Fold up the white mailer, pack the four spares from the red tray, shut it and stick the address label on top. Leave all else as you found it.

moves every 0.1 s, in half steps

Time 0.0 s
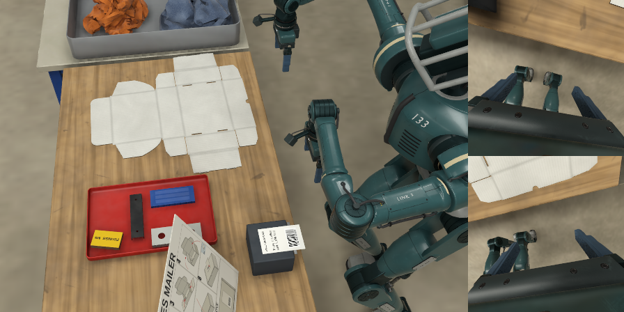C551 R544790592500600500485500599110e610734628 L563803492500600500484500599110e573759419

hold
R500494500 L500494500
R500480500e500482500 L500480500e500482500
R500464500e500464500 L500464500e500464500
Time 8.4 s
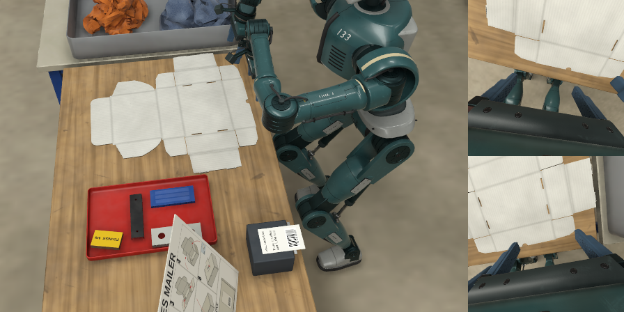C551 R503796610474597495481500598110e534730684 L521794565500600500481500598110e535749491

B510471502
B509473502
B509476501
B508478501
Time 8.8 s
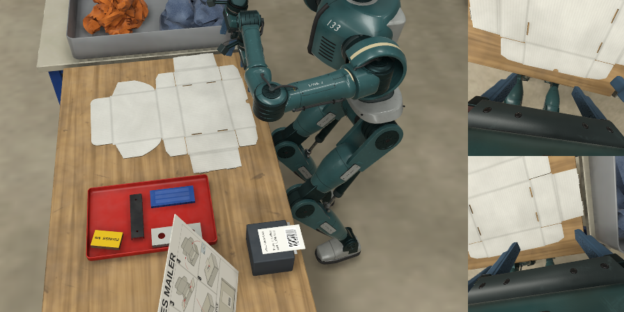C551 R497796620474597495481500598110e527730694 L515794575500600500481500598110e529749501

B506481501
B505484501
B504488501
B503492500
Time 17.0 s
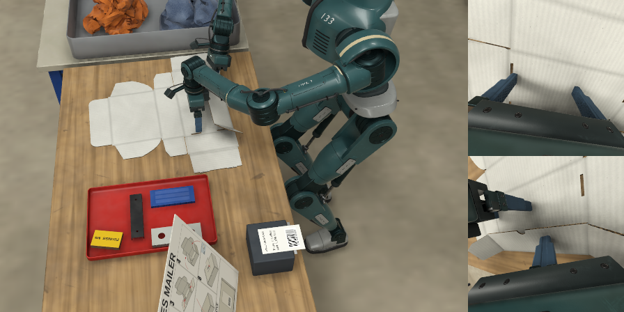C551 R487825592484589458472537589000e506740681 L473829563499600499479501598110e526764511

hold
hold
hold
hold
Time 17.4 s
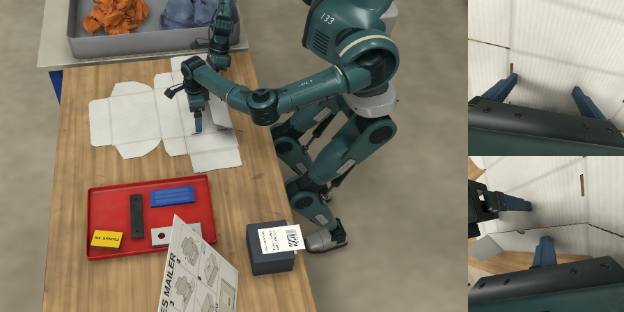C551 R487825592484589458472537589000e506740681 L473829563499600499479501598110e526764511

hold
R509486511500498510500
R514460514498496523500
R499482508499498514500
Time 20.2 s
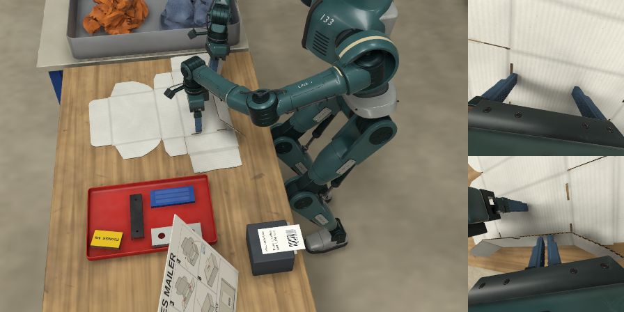C551 R486814600486594470474526593012e509731684 L473829563499600499479501598110e526765511

R426456559528500487540
R395494556527496488540
R378522550522494489540e471516449
R377538543518494490500
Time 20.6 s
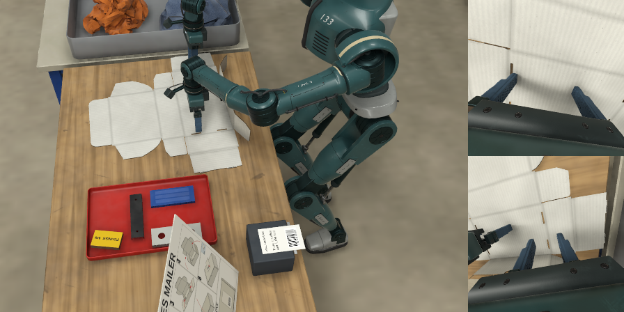C551 R466810611495599488474510596048e507730678 L473829563499600499480501598110e526765511

R385562528512494490500
R401584515507494489500
R427584506502496493500
R450570502500498497500
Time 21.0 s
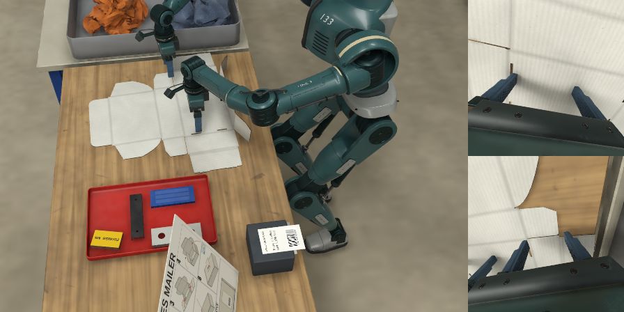C551 R446825615503600494471507595070e500745663 L473829563499600499480501598110e526765511

R473550499
R489536499500500500500
R497520500
hold
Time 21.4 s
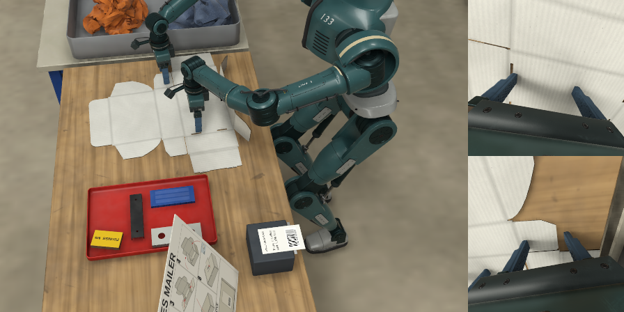C551 R443831615503600494471507595070e499750659 L473829563499600499480501598110e526765511

R498512501
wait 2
R499508498
R499504493
R501504486
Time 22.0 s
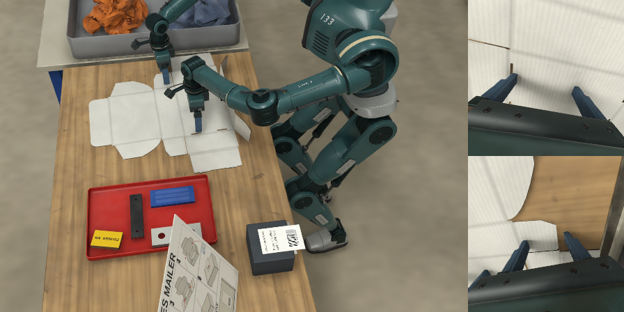C551 R443831615503600495471506596070e499750659 L473829563499600499480501598110e526765511

R502504480
R503504485e499496493
R502504490e500496497
Re500500500
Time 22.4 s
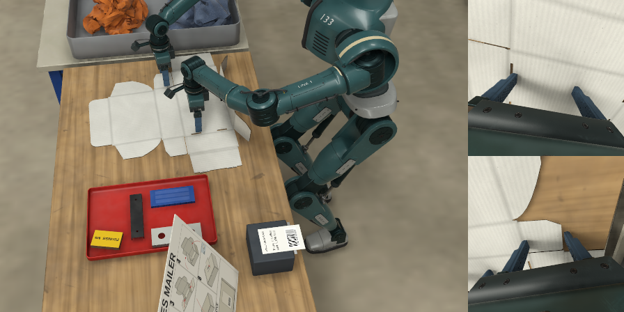C551 R443831613503600494471506595071e499750657 L473829563499600499480501598110e526765511

hold
hold
R501504494
R501504494498500501500
R501502494496500514500
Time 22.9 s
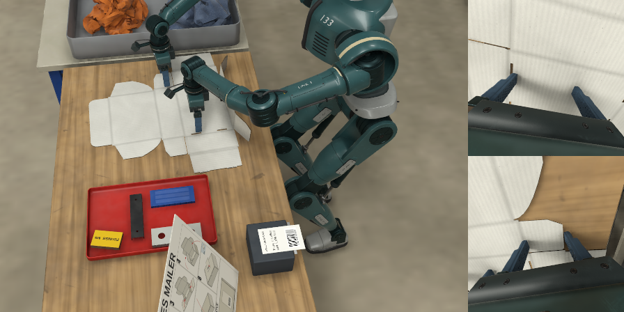C551 R443831612502600494471506595070e499750657 L473829563499600499480501598110e526765511

R499498496493502529500
R496496495488508533500
R495494494486514530500
R495492494481520524500
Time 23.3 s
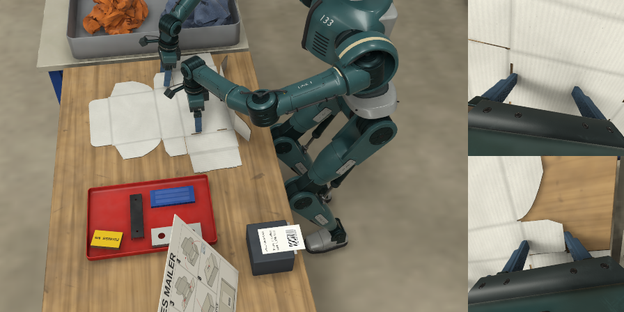C551 R443831612480597488475506596071e501744667 L473829563499600499480501598110e526765511

R493490495476522518500e513498544
R495490497475516508500e514514545
R497492497476508502500e512514537
R497492497479504499500e511510529
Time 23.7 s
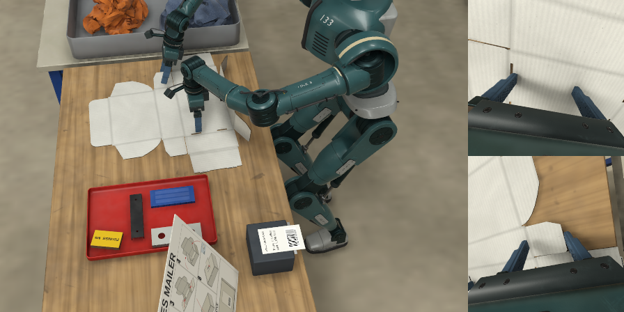C551 R442829612471592475484521597071e504745676 L473829563499600499480501598110e526765511

R499492496479504499500
R499488496472502497500
R500486497463502497500
R499480498462502495500
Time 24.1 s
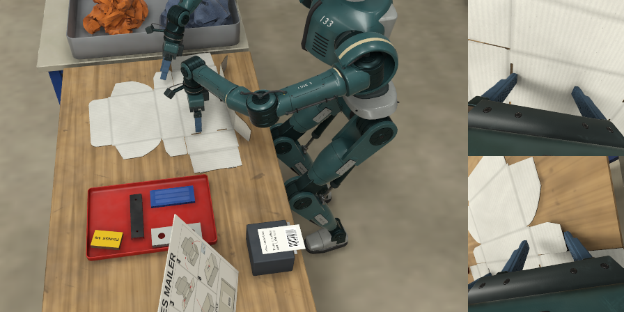C551 R442826612471586459487539591071e507749684 L473829563499600499480501598110e526766511

R499476496465500493500
R501472492468498493500
R503472485474496490500
R505476475485492489500
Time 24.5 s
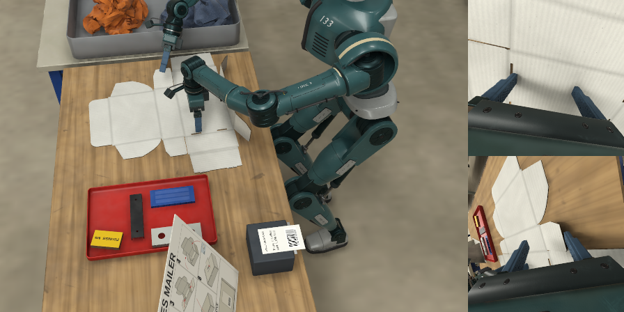C551 R442821611476577441489558581070e511755690 L473829563499600499480501598110e526766511

R506478469497486490490
R510484471502478496500
R509488480503474503500
R511492485502472506500e490498485
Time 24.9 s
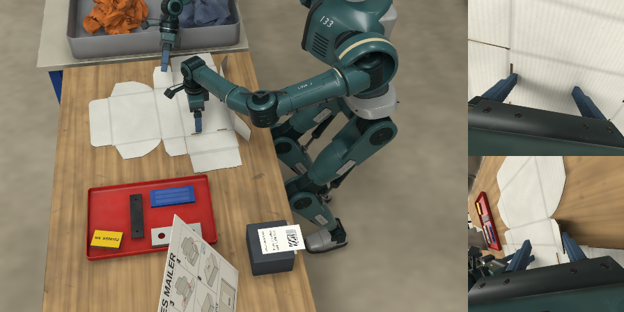C551 R444817606486578439480558579061e508755686 L473829563499600499480501598110e526766511

R510490484502472506489
R507490474501482504500
R506492464
R508496450
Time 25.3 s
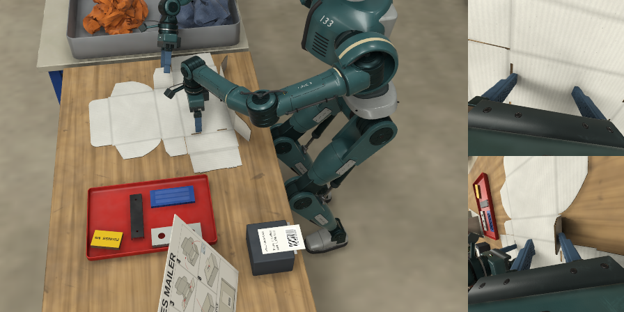C551 R446815601492578438468557576050e507755683 L473829563499600499480501598110e526765511

R511504439
R511522439
R511536441
R507546452e488514463
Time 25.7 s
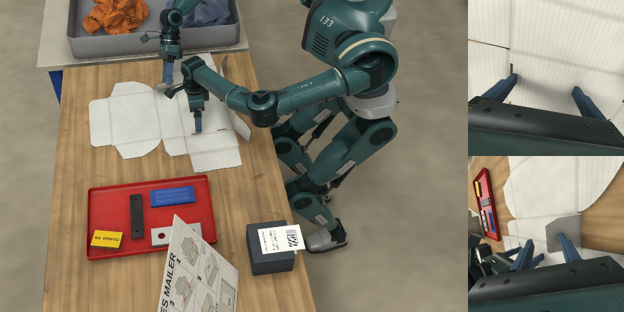C551 R449818588492578438468557576050e504756675 L473829563499600499480501598110e526765511

R505548465
R502534480
hold
R499502498
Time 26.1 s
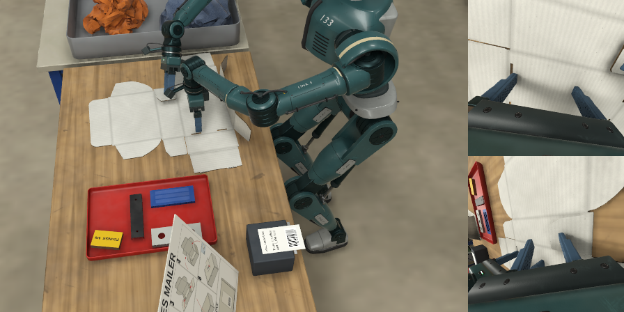C551 R450824583492578438468557576050e502759671 L473829563499600499480501598110e526765511

hold
hold
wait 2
R497504500
hold
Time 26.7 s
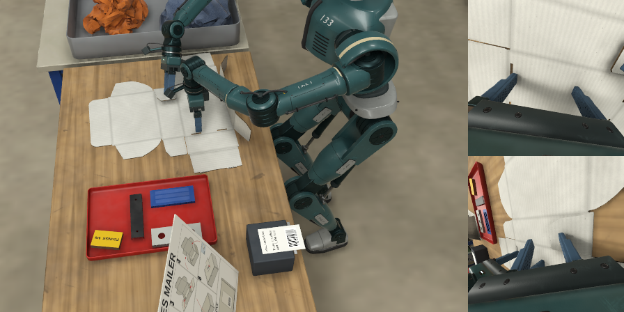C551 R450824583492578438468557576049e502759671 L473829563499600499480501598110e526765511

hold
hold
R491490510510502497500
R485476520518504493500
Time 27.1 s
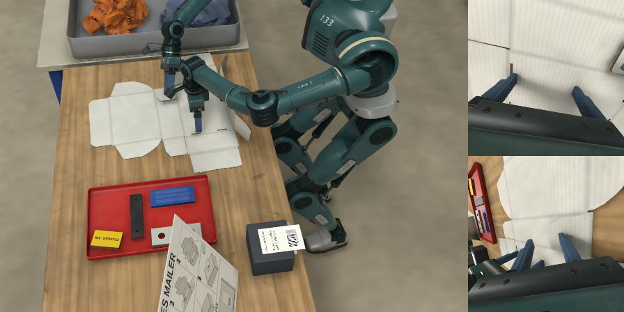C551 R449824584492580440469555577049e502758670 L473829563499600499480501598110e526765511

R482468523520504493500
R484474524522504492491
R480484529526504491500
R477494535532504492500
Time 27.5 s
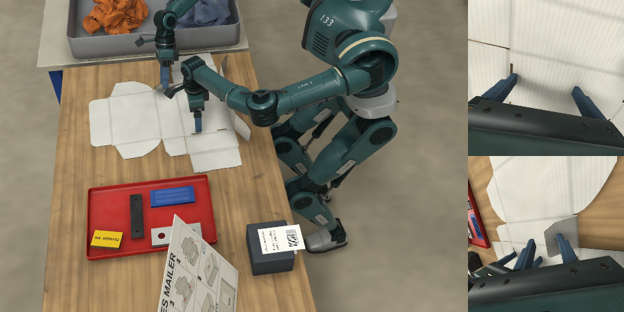C551 R446818590495589454474543586040e500750666 L473829563499600499480501598110e526765511

R475498539535504492500
R475500539536504493475
R482502531535502495500
R488502523536502496500
